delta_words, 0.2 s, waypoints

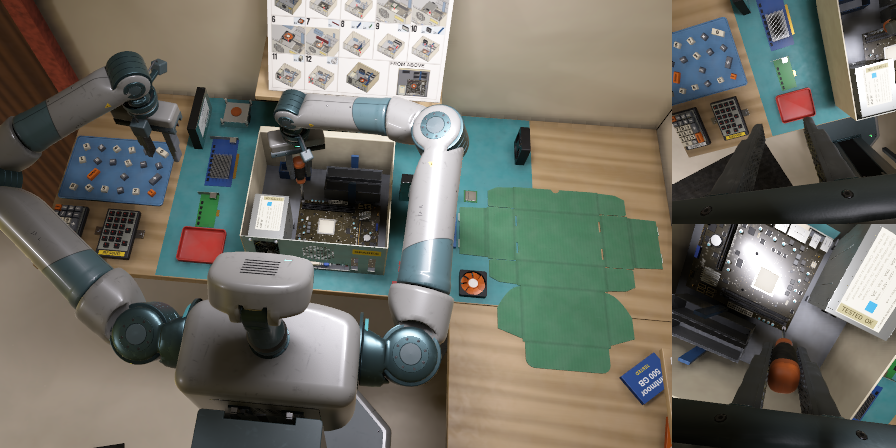R -108 1381 850, 0 100 0, -98 0 -20, 29. L -397 1184 782, 0 100 0, 98 0 -22, 50. Base. Camera 2401, -1 89 45, 100 1 0

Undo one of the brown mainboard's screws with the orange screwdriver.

R left 1 cw 39 close 9 L right 0 B500500500
